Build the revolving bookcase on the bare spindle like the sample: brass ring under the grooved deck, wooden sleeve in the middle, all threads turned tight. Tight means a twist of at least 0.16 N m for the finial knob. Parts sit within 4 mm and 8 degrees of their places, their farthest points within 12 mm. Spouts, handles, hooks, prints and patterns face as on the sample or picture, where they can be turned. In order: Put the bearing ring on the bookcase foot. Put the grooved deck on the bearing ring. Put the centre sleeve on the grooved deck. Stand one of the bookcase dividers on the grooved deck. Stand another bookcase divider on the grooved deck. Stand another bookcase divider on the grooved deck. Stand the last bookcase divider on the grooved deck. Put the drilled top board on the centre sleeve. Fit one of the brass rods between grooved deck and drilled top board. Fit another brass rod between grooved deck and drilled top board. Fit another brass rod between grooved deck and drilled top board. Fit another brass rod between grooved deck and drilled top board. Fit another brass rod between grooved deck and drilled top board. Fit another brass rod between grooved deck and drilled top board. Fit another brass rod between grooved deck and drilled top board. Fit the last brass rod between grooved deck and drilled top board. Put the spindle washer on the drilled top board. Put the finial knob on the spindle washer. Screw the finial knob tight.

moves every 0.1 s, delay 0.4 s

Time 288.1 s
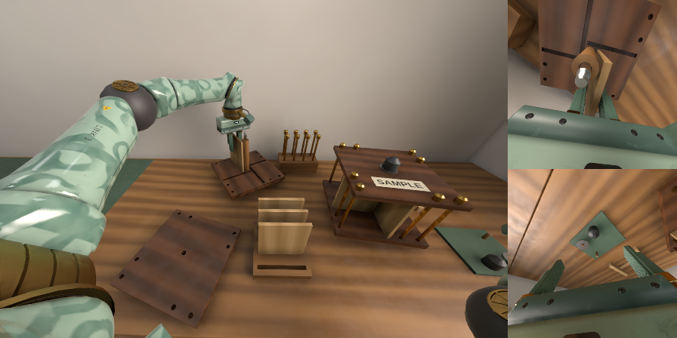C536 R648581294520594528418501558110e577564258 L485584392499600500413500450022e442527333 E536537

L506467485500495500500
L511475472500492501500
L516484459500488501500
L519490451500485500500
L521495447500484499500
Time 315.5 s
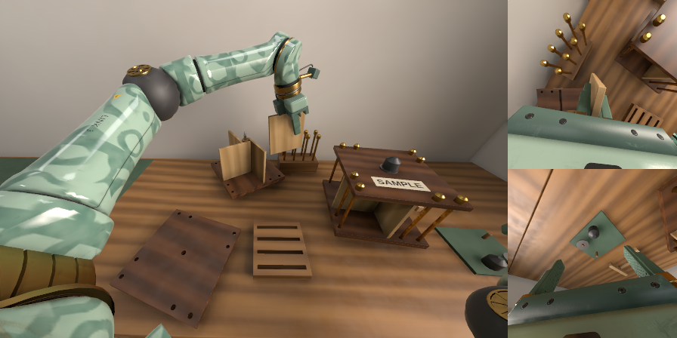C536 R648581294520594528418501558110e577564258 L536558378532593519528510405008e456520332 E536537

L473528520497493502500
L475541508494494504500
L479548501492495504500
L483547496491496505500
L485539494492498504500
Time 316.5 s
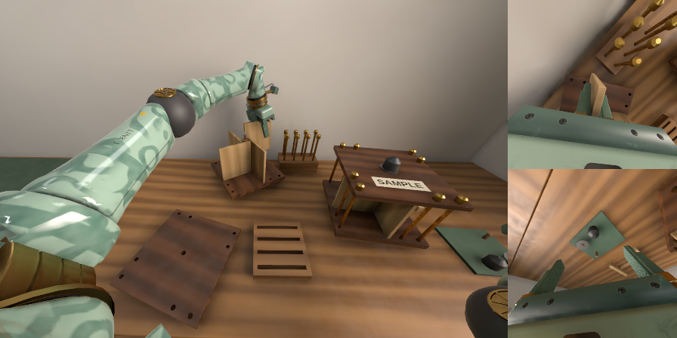C536 R648581294520594528418501558110e577564258 L513578402522596515549502413008e461531334 E536537

hold
hold
hold
hold
L499501498
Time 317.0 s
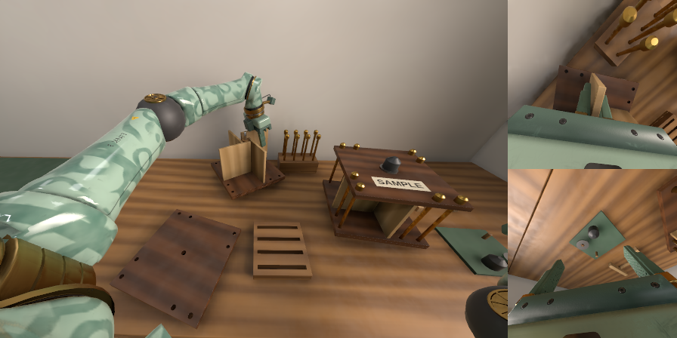C536 R648581294520594528418501558110e577564258 L511584399521597512550500413008e454533335 E536537

L499503496500501500500
L499503495501501499500
L499503496
L498503498
L499504499
L498503499
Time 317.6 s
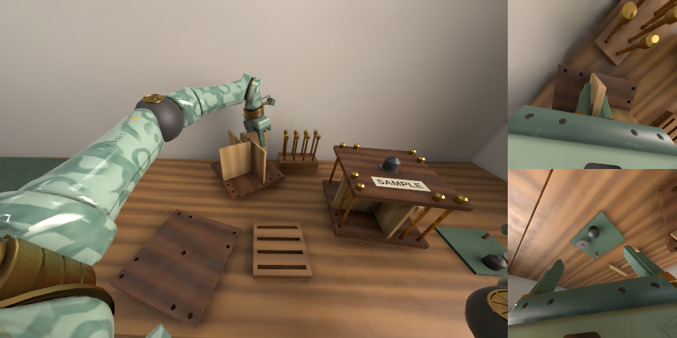C536 R648581294520594528418501558110e577564258 L511585398521597512549500413008e453534335 E536537

L498502498
L498504499
L499506499499500501500
L500508500499500502500
L501508500499500502500
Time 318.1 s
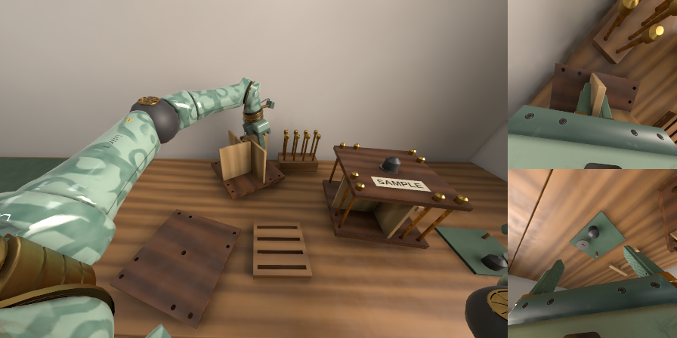C536 R648581294520594528418501558110e577564258 L510587397522597513549500413008e450535335 E536537

L500507500
hold
hold
L499503500500500500514
L499501500
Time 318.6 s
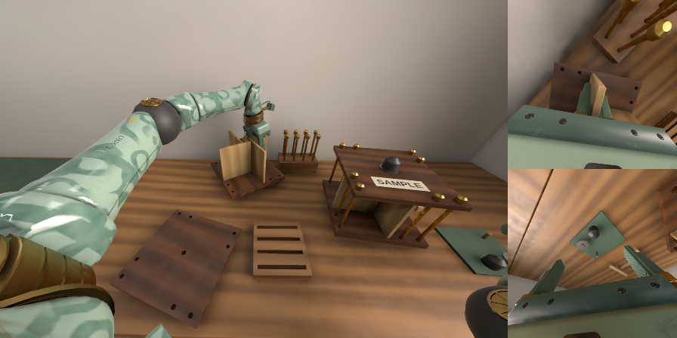C536 R648581294520594528418501558110e577564258 L510589397520597512549501413008e452536335 E536537

L500493500
L500486499500500499500
L500474499
L500464499
L500459499
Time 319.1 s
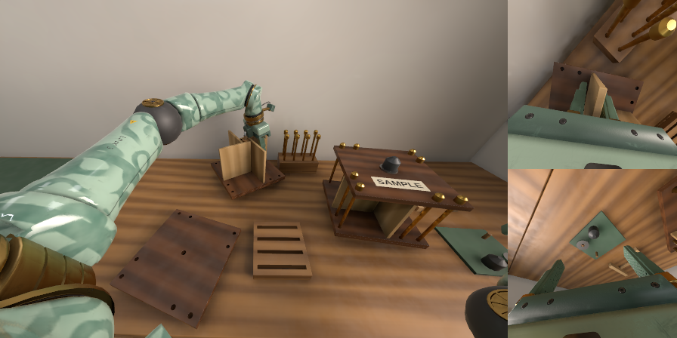C536 R648581294520594528418501558110e577564258 L510590397519597512549501413022e452536335 E536537

L499458499
L498459498
L496462496498500499540
L486470486496500497540
L475479476493499496540
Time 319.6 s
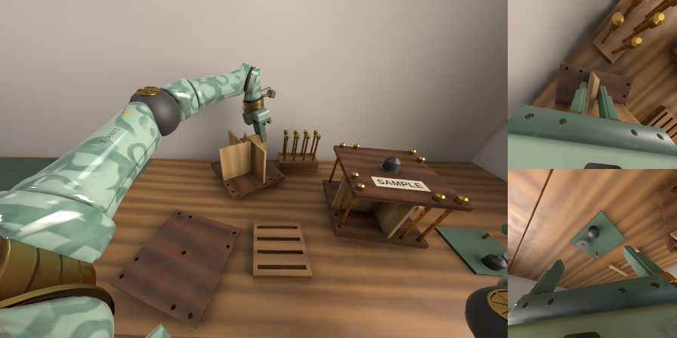C536 R648581294520594528418501558110e577564258 L510576397520597512549500413022e453529334 E536537

L465486467490498493516
L462491461487498491500
L460494458485498491500
L459496458485497491500
L459496459485497490500
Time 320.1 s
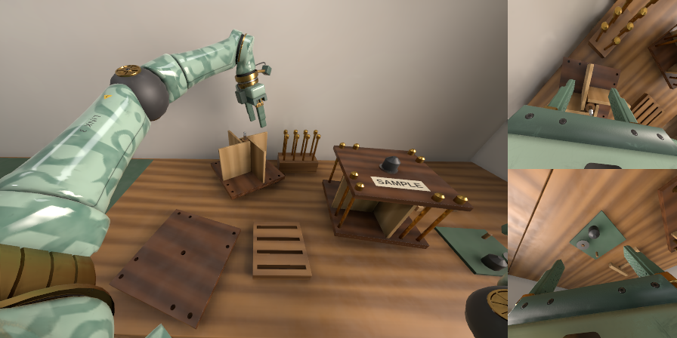C536 R648581294520594528418500558110e577564258 L505559392523597507549494413064e448521332 E536537

L458497459485498490500
L459498458484498490500
L459498458484498490500
L459498459484498490500
L459499459485498490500
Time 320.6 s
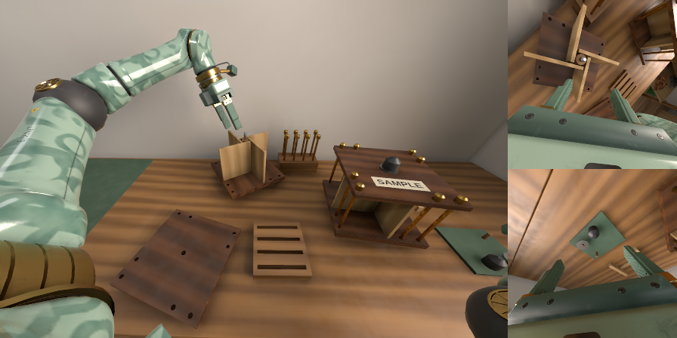C536 R648581294520594528418500558110e577564258 L484555372539591486550466420071e417526326 E536537

L459501459485498491500
L459503459485498491500
Re499500500 L459506460485498490500e472528462
L460509461485498490500e476530461
L462515464485498491500
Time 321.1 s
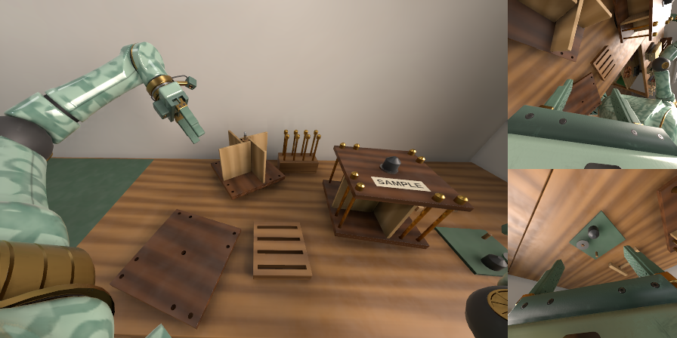C536 R648581294520594528418500558110e577564258 L463554351556576466544438435071e395538312 E536537

L465520466485498491500
L471527471486498491500
L478534477487498491500e491513470
L485542485486498492500e496512481
L491548490486498492500e499510490
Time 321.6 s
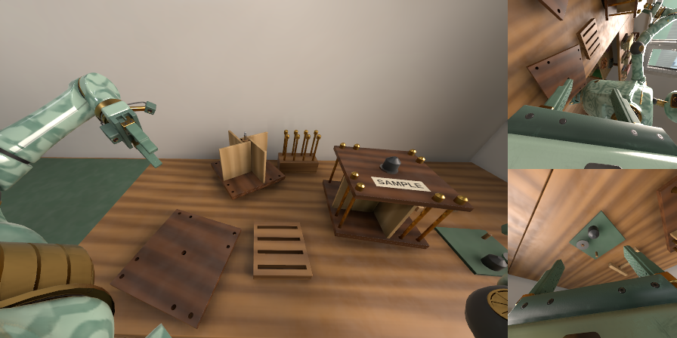C536 R648581294520594528418501557110e577564258 L445557333568556454535419453071e381552292 E536537

L496550494487498492500e501506499
L499549497489498493500e503503507
L500543499493498496500e504503510
L500534500497499498500e505504512
L500523500e504503510
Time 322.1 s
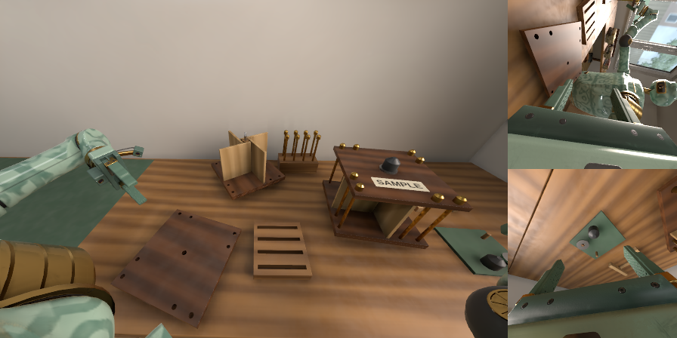C536 R649582294520594528418501558110e577564258 L433578321579529445521404480071e377560279 E536537

L500514500500500500500
L500507499
hold
hold
hold
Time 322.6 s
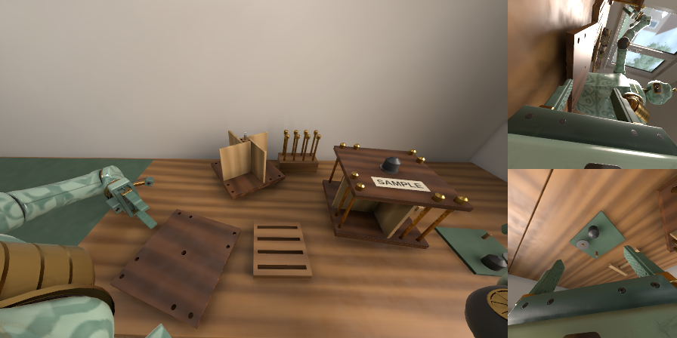C536 R648581294520594528418501558110e577564258 L432598320581515444513401492071e379561284 E536537

hold
L501504499
L502508498
L504509497500500501500
L507508495
L509505493501499501500
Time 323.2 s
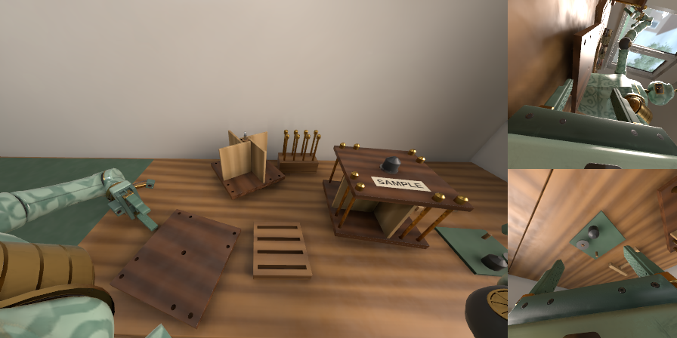C536 R648581294520594528418501558110e577564258 L432599320582515444513401492071e379561285 E536537

L511502492
L511499491
L512499492
L511499492e500508494
L511499492
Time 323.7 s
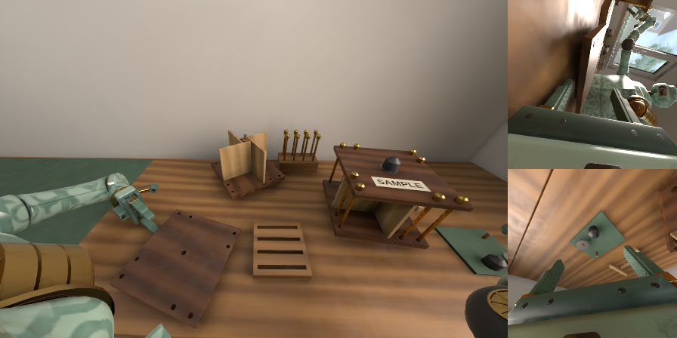C536 R648581294520594528418501558110e577564258 L435603318581516444514401492071e379562284 E536537

L509499493500500500500
L507500494
L504500497
hold
hold
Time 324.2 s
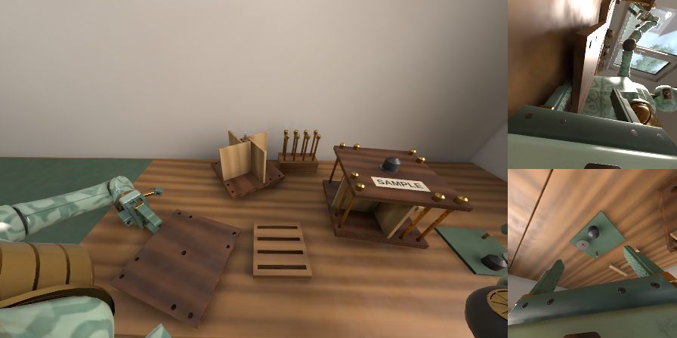C536 R648581294520594528418501558110e577564258 L441604314582517445515401491071e379565280 E536537

L500499499500500500460
L500500499500500500460
L500499499500500500460
L500499500500500500470
hold
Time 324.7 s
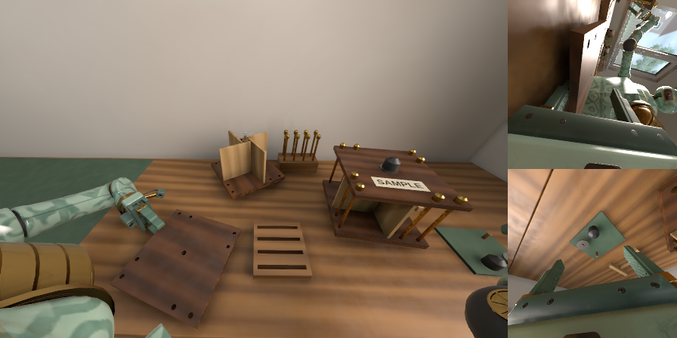C536 R648581294520594528418501558110e577564258 L443604312582517445515401491071e379566279 E536537

hold
hold
hold
hold
hold
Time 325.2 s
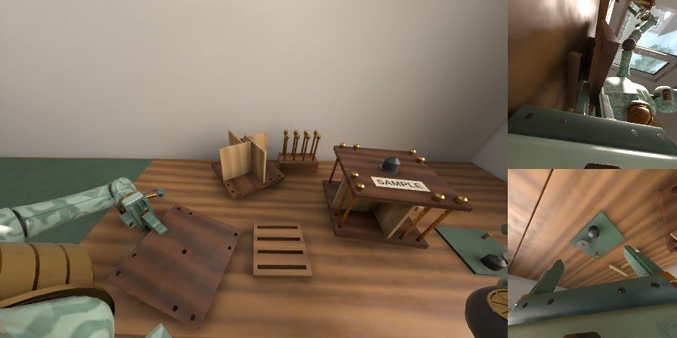C536 R648581294520594528418501558110e577564258 L443603312582516445514401492012e379566279 E536537

L499501500
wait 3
L499499500501500500500
L499496500501500499500
L500491500499500497500
L500486500496500494500
L500482499494501492500e501503500
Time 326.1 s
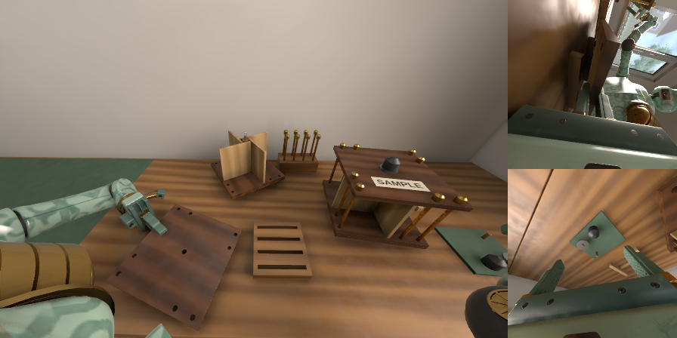C536 R648581294520594528418501558110e577564258 L443603312582515445514401493012e379566279 E536537

L500481499495500492500
L501482500496499493500
L502483502
L505482508499497498500
L509479515500494498500
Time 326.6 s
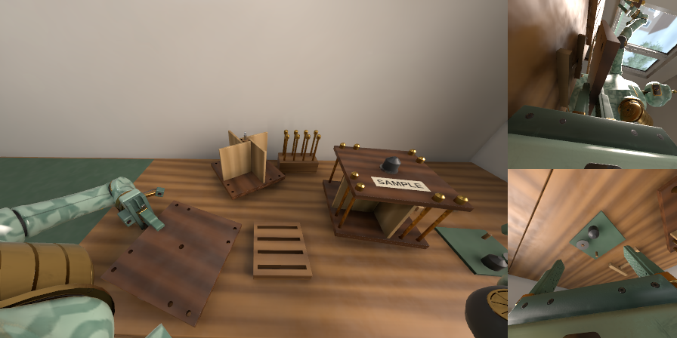C536 R648581294520594528418501558110e577564258 L443598312582507444506400497012e379566279 E536537

L512474521500491497500e502508498
L515470526500489497500e503509500
L518466532500487498500e503506503
L519463536500486498500e502498509
L520461538501485497500e501492512
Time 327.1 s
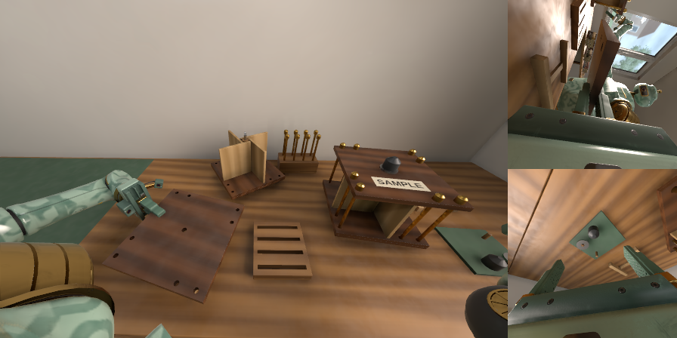C536 R648581294520594528418501558110e577564258 L446589317586502450502400499012e379567278 E536537

L521461539501485497500e501489514
L522463541501484498500e502485518
L523467544500484498500e503483520
L524473547500484498500e504478523
L524480548500484499500
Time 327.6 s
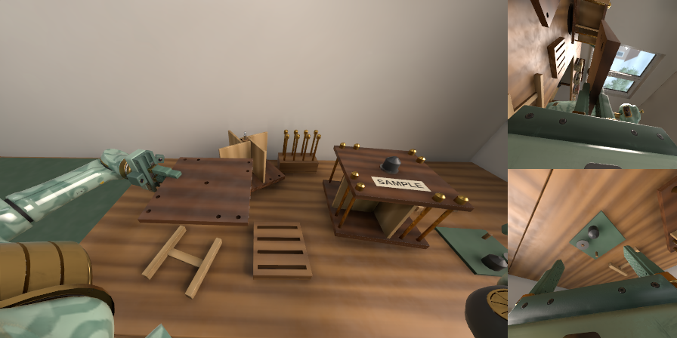C536 R648581294520594528418501558110e577564258 L456571335596501473500400497012e380567280 E536537

L523486546499484500500
L520488542499486500500
L517492536499488501500e509481521
L515495531500490501500e509481519
L511498523500492500500
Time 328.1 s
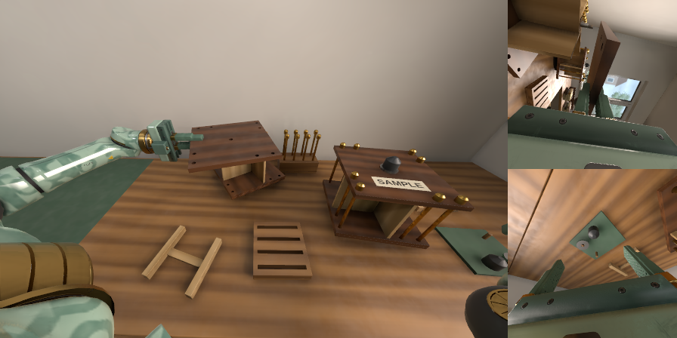C536 R648581294520594528418501558110e577564258 L468557359600500503500400497012e381558291 E536537

L507500516500493500500
L503501509
L502502504
hold
hold
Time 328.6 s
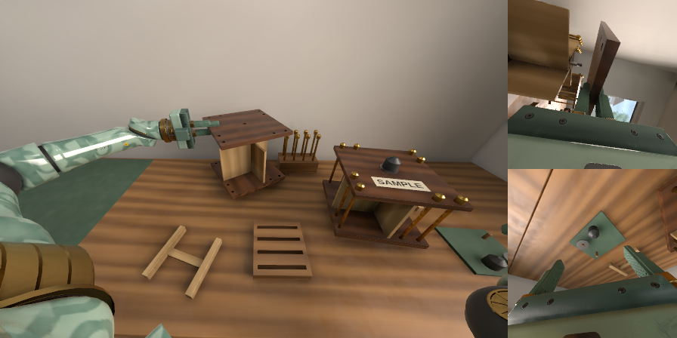C536 R648581294520594528418501558110e577564258 L476555376598502522502400499012e386550301 E536537

hold
hold
L499498498501499498500
hold
hold
L500497499
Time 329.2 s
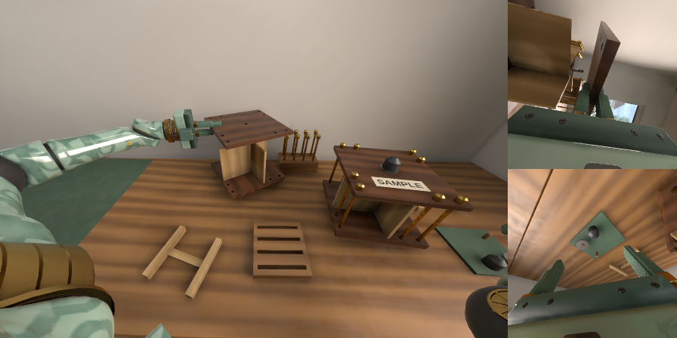C536 R648581294520594528418501558110e577564258 L477556378597503524503400499012e387549302 E536537

hold
hold
hold
L500496498
hold
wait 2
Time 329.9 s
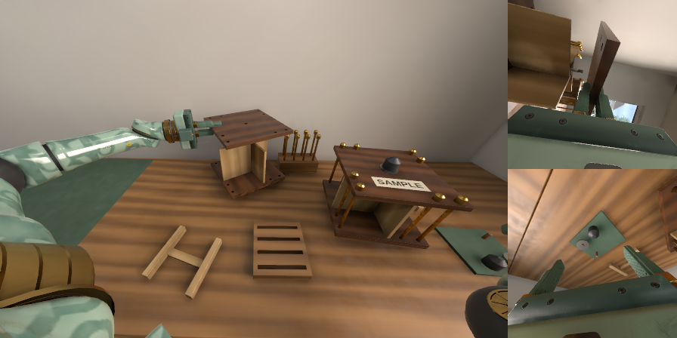C536 R648581294520594528418501558110e577564258 L477556378597502525502400498012e386549302 E536537

L498500499500500498500
L496503498
L497506498499499498500
L498508499
L499508499500499498500
L500508499
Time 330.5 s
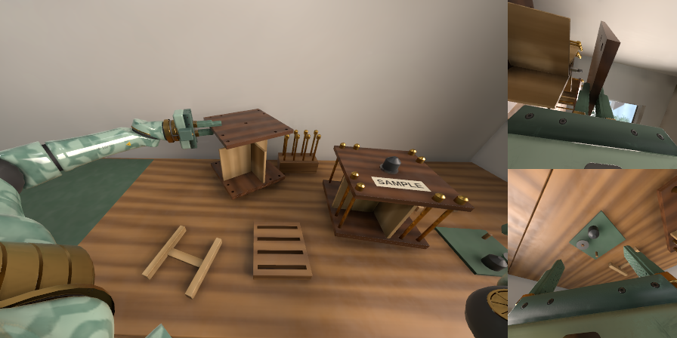C536 R648581294520594528418501558110e577564258 L477556377597502525502400499012e386549302 E536537

L500506499
L500504499e500496502
L500502499
hold
hold
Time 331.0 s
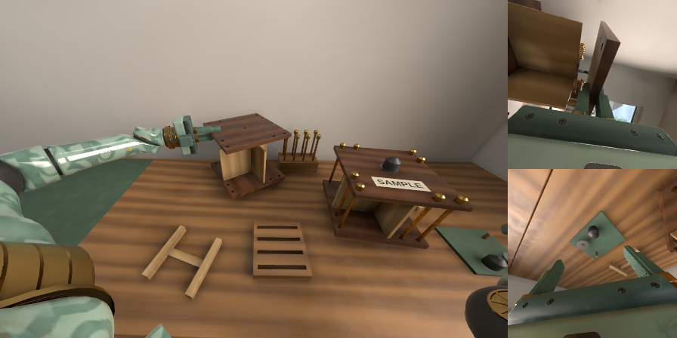C536 R648581294520594528418501558110e577564258 L476561377596500526501400500012e386550301 E536537

hold
L500500498
L500502498
L500505498
L500506498
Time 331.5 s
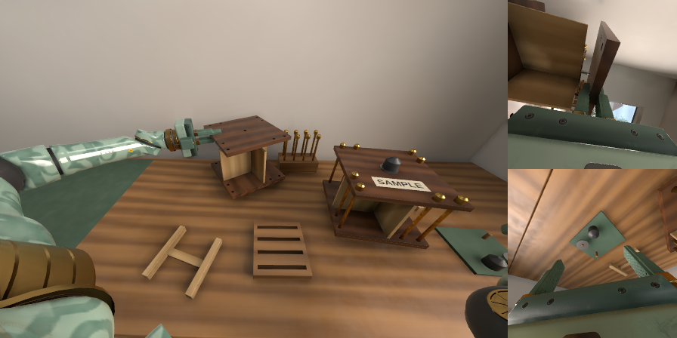C536 R648581294520594528418501558110e577564258 L476563377596501526501400500012e386549302 E536537

L500507499
L500509499
L500510499
L500511499498501503500
hold
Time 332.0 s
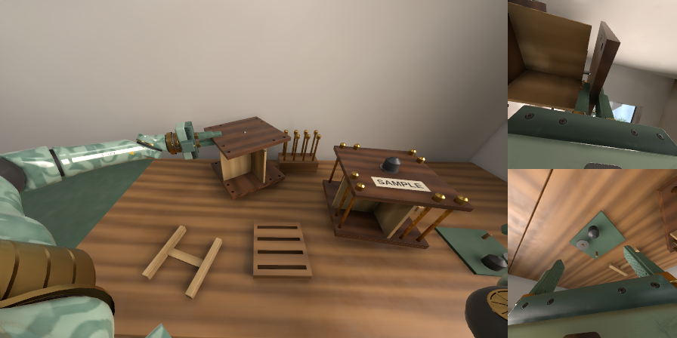C536 R648581294520594528418501558110e577564258 L476565377596498527499400499012e387549302 E536537

hold
hold
L500506499
L500503499
L500502499
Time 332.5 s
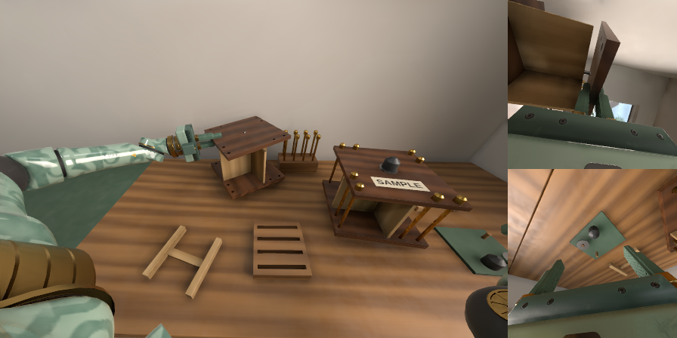C536 R648581294520594528418501558110e577564258 L476566378596495527495400498012e387549303 E536537

hold
hold
hold
L500500499
L500496499
L500495500
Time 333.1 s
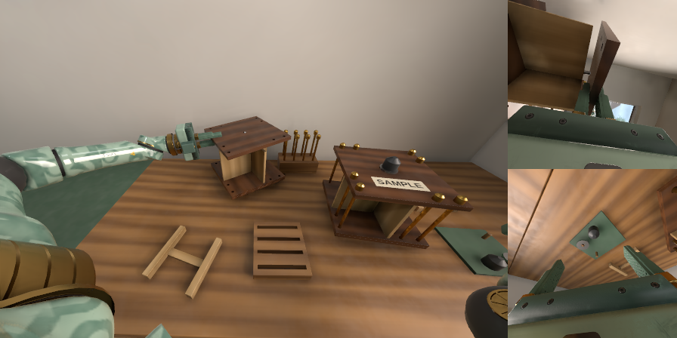C536 R648581294520594528418501558110e577564258 L476565378596497527497400499012e387549303 E536537

L500495500
hold
L500496500
hold
L500497499
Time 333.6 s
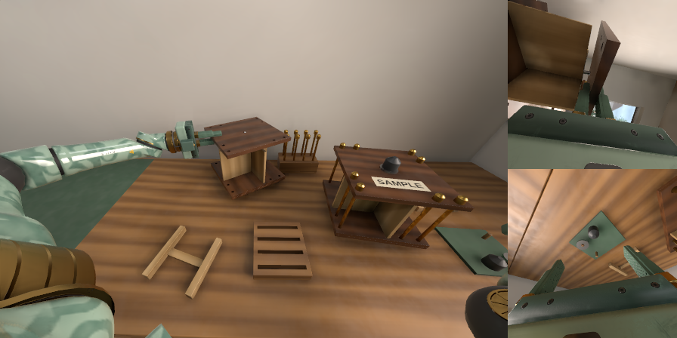C536 R648581294520594528418501558110e577564258 L476564378597501526501400500012e387548302 E536537

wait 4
L499498500
L499500500
L500503499
L500504499
L500504499
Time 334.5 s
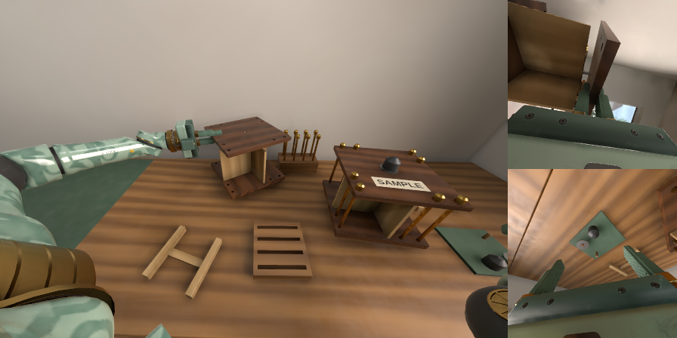C536 R648581294520594528418501558110e577564258 L476564378597501526501400500012e387548302 E536537

L499504499
L499504499
L499503499
L500503499
L500502499
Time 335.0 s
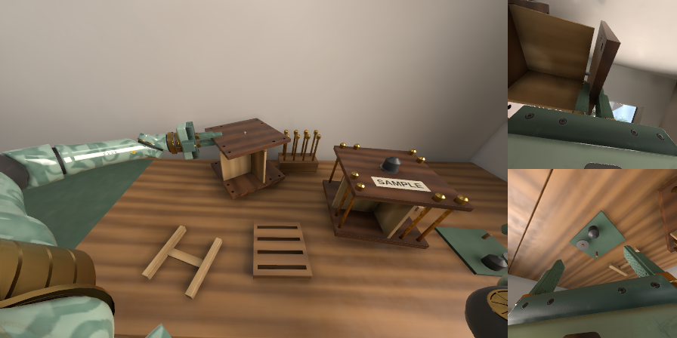C536 R648581294520594528418501558110e577564258 L476566378597501526501400500012e387548303 E536537

hold
hold
R500494499 L499499499500500500522
R500488499 L498499498
R500477499 L494499497
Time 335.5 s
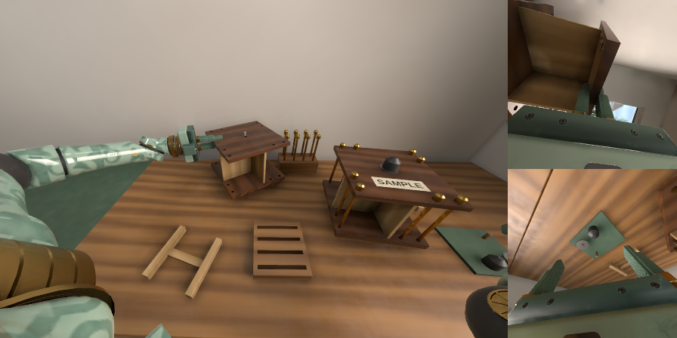C536 R648581294520594528418501558110e577564258 L476569378597501526501400500012e388548304 E536537

R500468500 L488499496
R501458502 L479499494
R504455504 L473499492e488502483
R511462511 L476497493
R518473517 L484492495
